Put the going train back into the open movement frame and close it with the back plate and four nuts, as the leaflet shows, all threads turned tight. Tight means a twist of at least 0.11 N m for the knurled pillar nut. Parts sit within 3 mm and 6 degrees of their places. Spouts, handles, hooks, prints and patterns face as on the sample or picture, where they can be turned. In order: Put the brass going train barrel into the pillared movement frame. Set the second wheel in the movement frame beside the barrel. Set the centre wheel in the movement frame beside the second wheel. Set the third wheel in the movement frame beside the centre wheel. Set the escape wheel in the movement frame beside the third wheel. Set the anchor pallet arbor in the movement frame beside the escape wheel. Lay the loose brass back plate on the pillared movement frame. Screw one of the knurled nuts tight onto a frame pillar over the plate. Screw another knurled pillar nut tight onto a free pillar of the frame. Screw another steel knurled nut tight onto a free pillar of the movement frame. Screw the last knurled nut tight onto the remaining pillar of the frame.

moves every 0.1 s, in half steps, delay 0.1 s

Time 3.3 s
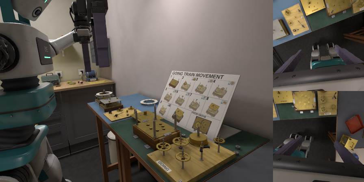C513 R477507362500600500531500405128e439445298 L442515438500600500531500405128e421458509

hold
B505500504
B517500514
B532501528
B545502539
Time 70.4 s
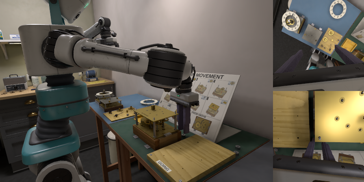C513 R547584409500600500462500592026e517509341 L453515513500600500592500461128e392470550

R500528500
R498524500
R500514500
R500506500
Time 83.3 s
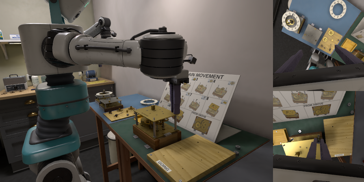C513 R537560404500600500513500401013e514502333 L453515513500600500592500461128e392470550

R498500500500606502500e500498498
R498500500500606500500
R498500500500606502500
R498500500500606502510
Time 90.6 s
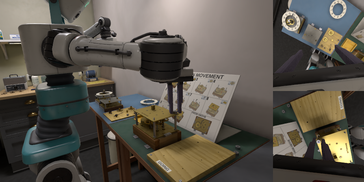C513 R537560404500600500400500498022e514503333 L453515513500600500592500461128e392470550

hold
hold
hold
R500500500500454500500e502490502
R500500500500408500500
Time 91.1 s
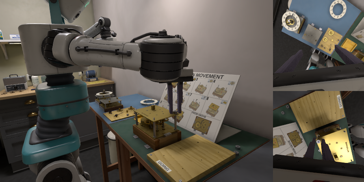C513 R537560404500600500400500494022e514503333 L453515513500600500592500461128e392470550

R500500500500394500500
R500500500500394500500
R500500500500392500500
R500500500500392500500
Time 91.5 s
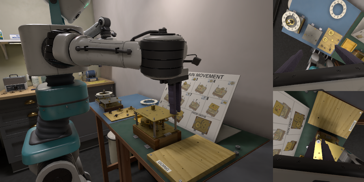C513 R537560404500600500435500424022e515502333 L453515513500600500592500461128e392470550

R500500500500392500500
R500500500500392500500e500494500
R500500500500392500500
R500500500500392500500
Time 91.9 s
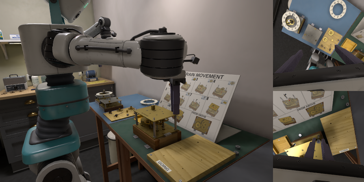C513 R537560404500600500512500401022e515502333 L453515513500600500592500461128e392470550

R500502500500392500500
R500500500500392500500
R500500500500392500500e502490502
R500500500500392500500
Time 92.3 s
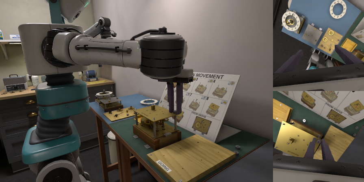C513 R537560404500600500581500442022e514502333 L453515513500600500592500461128e392470550

R500498500500392500500
R500498500500392500500
R500500500500392500500
R500500500500394500500
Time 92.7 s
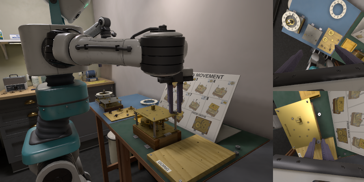C513 R537560404500600500595500531022e515501333 L453515513500600500592500461128e392470550

R500500500502394500500
R500500500502392500500
R500500498500392500500e500492498
R500500500500392500500
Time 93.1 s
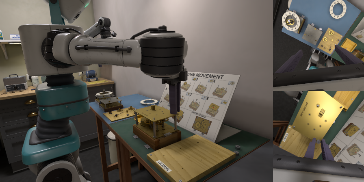C513 R537560404499600500551500586022e515501333 L453515513500600500592500461128e392470550

R500500500500392500500
R500502500502392500500
R500500500502392500500
R500500500500392500478
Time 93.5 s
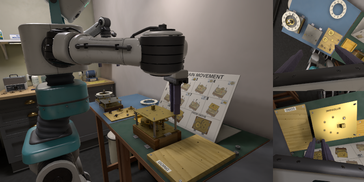C513 R537560404499600500462500592022e515501333 L453515513500600500592500461128e392470550

R500500500500392500500e500496498
R502500500502402500500
R500498500502446500500 L500500500
R500500502500498500500
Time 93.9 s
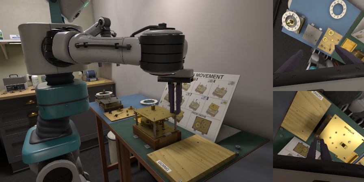C513 R537560404500600500414500551014e515500333 L453515513500600500592500461128e392470550

R500500502500552500500
R500500502500590500500
R500500502500604500500e500498498
R500500502500606500500
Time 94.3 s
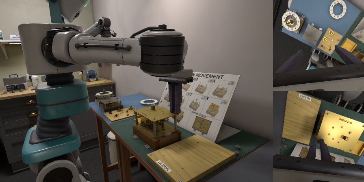C513 R537560404499600500445499584014e515501333 L453515513500600500592500461128e392470550

R500500500500608500500
R500500500498608500500
R500500500498606500500
R500500500498606500500e503494504
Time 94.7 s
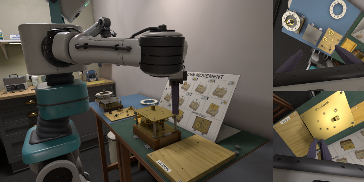C513 R537560404500600500524500597014e514501333 L453515513500600500592500461128e392470550

R500500500498606500500
R500500500498606500500
R500500500498608500500
R500500500498608500500
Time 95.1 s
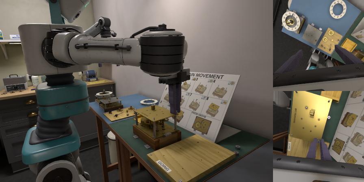C513 R537560404500600500587500549014e515501333 L453515513500600500592500461128e392470550

R500500500498606500500
R500500500500606500500
R500500500500606502500e500498500
R500500500500606502500
